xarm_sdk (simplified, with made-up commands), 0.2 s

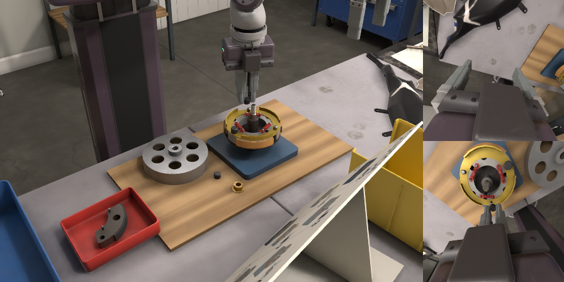R 385 77 112, 0 0 -100, -40 -92 0, 13. L 404 400 192, 1 1 -100, 18 -98 -1, 94. Base. Camera 1022 -412 596, -68 42 -60, 54 84 -2
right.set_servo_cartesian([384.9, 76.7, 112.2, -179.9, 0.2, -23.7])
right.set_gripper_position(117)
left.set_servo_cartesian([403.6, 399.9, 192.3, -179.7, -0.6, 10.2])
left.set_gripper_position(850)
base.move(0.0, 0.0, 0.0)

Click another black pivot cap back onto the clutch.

right.set_servo_cartesian([389.1, 77.9, 108.3, -179.7, -0.2, -27.4])
right.set_gripper_position(0)
left.set_servo_cartesian([403.1, 399.9, 192.5, -179.7, -0.7, 10.2])
base.move(0.0, 0.1, 0.0)
